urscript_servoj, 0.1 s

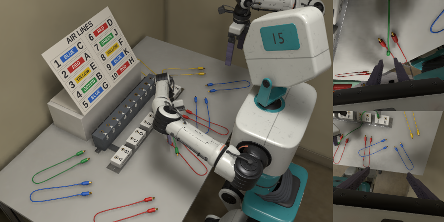R joints -4 122 37 114 -46 102 -139, 306 -316 304, 0 0 -100, 0 -100 0, 128. L joints 95 -6 -111 58 -60 114 -160, 386 62 64, -50 45 -74, -67 -74 0, 36. Torso joints 309. Base. Camera -19 857 1173, 34 -60 -72, -87 -50 1
servoj([-0.0640, 2.1355, 0.6541, 1.9918, -0.8087, 1.7749, -2.4244]) # right
rq_move(0) # right
servoj([1.6583, -0.1015, -1.9434, 1.0158, -1.0494, 1.9905, -2.8002]) # left
rq_move(182) # left
set_torso([0.309])
set_base([0.000, 0.000, 0.0000])

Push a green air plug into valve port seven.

servoj([-0.0645, 2.1363, 0.6544, 1.9934, -0.8084, 1.7736, -2.4230]) # right
servoj([1.6994, -0.0238, -1.9460, 1.2124, -1.0773, 1.8538, -2.7742]) # left
rq_move(208) # left
